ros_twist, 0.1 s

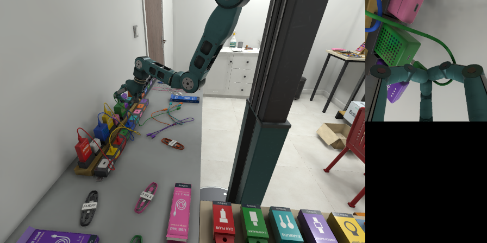R 583 -185 152, 84 -3 -54, 54 -2 84, 0, tips 0 -6 134, 9 5 137, -9 5 137. Base. Camera 210 721 580, 3 -85 -53, -100 -4 1

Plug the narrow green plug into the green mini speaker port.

twist: {linear: {x: 0.005, y: -0.009, z: -0.020}, angular: {x: 0.04, y: 0.00, z: 0.00}}
gripper: {position: 0.000}
thumb: {thumb_x: 0.000, thumb_y: 0.000, thumb_z: 0.000}
index: {index_x: 0.000, index_y: 0.000, index_z: 0.000}
middle: {middle_x: 0.000, middle_y: 0.000, middle_z: 0.000}
cmd_vel: {linear: {x: 0.000, y: 0.000}, angular: {z: 0.00}}
